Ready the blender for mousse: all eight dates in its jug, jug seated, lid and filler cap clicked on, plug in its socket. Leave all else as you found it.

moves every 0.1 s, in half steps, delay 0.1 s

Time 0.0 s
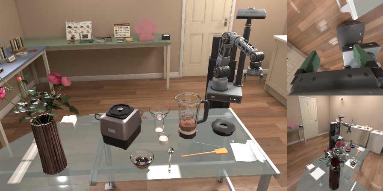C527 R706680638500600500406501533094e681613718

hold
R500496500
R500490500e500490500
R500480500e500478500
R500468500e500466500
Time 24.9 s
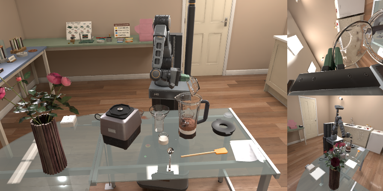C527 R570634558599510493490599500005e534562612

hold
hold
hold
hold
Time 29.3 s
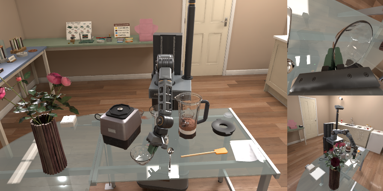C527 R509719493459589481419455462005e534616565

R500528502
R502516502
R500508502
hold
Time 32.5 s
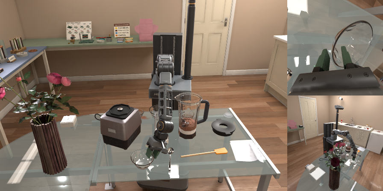C527 R509725493458589480420454462034e535622563

hold
hold
hold
hold
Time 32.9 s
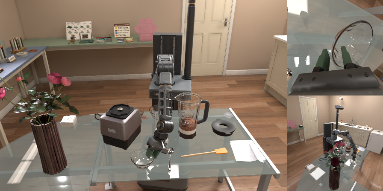C527 R509725493458589480420454462034e535622563

hold
hold
hold
hold
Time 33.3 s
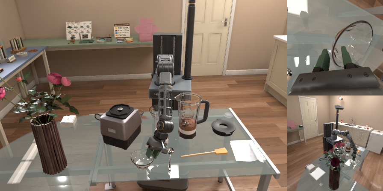C527 R509725493458589480420454462034e535622563

hold
hold
hold
hold
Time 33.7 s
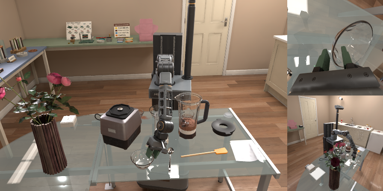C527 R509725493458589480420454462034e535622563

hold
hold
hold
hold
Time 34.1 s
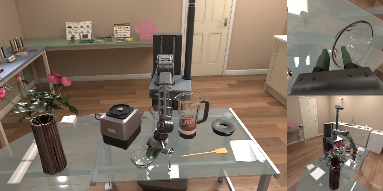C527 R509725493458589480420454462034e535622563

hold
hold
R505490503
R509478507500498502512
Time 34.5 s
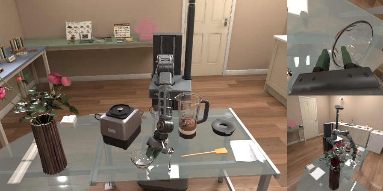C527 R509725493458589480420454462034e535622563

R516456512501494504500
R521436519503490508500
R524418525504484512500
R525410529505478517500
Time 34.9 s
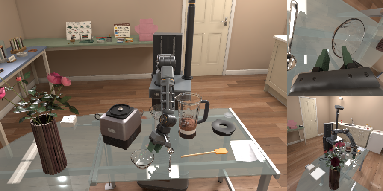C527 R513714496456587479424451458041e537613565

R523406533505472521500
R526406535506470523500
R530408538508470523500
R532412540508470523500
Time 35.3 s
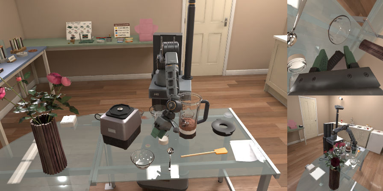C527 R518695503448581472442443443046e542595573

R534418539507470521500
R537422541505472521500
R543426542505472521500
R550426547506470523500
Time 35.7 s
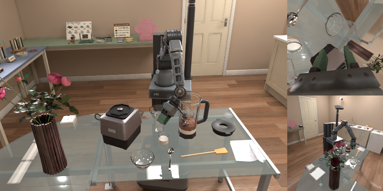C527 R527676512442572463468438429046e548578588

R554428550508470523500
R557432552508470523500
R559436552506470523500
R561440553506470523500
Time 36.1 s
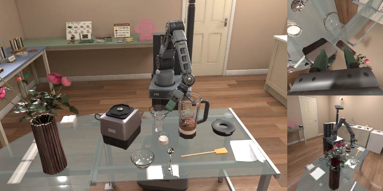C527 R539661523440564452495438422046e552568602

R565446555506470523500
R567452554506470523500
R571458554508470523500
R574464557508470523500
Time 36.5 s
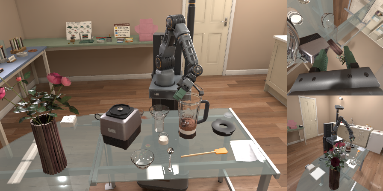C527 R551652533441557443519441421046e554563613

R578470559506470523500
R580476561506470523500
R582484560508470523500
R582492560508470523500
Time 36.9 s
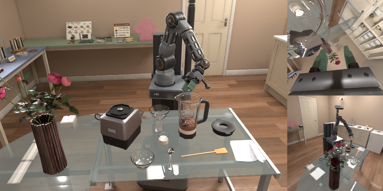C527 R567646546445550433545450426046e555560623

R584502560506470523500
R583512556506470523500
R579524553508470523500
R574534549507472521500
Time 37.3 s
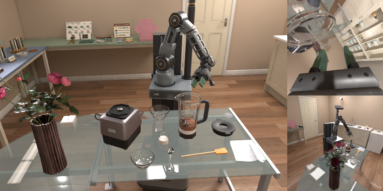C527 R586647560454544423570465438046e562561627

R568548546507472521500
R563560541507470521500
R554576532508470523500
R542586524505470521500
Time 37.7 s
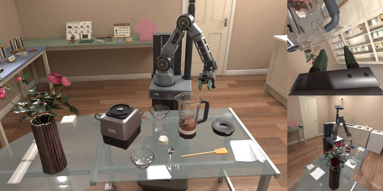C527 R598657568463541417585478451046e572564627

R528594514507470521500
R515596506507470521500
R506592499507472521500
R499580496505474519500
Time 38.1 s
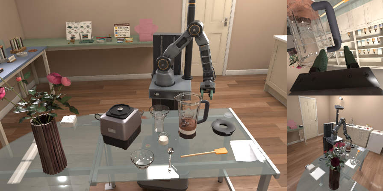C527 R603677570475540412595494470046e588575624

R497558496504482514500
R495538497503488508500
R498518498
hold
